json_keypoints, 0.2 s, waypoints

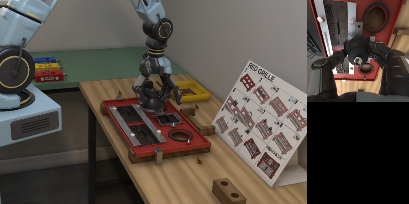R 613 0 85, 0 0 -100, 96 -29 0, 61, tips 0 -43 176, 30 35 178, 0 41 178, -30 95 176. Camera -332 -1118 728, 59 70 -41, 78 -62 6
{"arm": {"points": [612.7, 0.0, 205.3, 574.6, 11.5, 85.1, 651.6, -12.1, 85.5], "thumb": [0.0, -42.8, 175.6], "index": [30.3, 35.0, 177.7], "middle": [0.0, 41.1, 178.0], "ring": [-30.3, 95.4, 176.2]}}

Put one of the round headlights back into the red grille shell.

{"arm": {"points": [614.9, -53.9, 206.1, 583.8, -44.2, 86.0, 647.2, -63.2, 86.3], "thumb": [0.0, -15.2, 168.7], "index": [30.3, 15.0, 172.6], "middle": [0.0, 18.8, 173.1], "ring": [-30.3, 95.8, 176.1]}}
